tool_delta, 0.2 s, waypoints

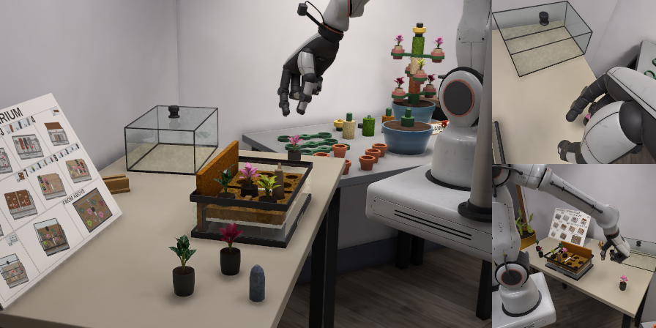R 125 344 1576, -14 91 -40, -47 29 83, 13, tips 22 39 176, 29 95 178, 8 52 100, -13 48 94, -28 49 85. Base. Camera 526, 0 30 95, 100 0 0

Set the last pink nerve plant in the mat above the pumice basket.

R480527492499499482501t500500500i500500499m500499501r500500499l501500500 B500500500
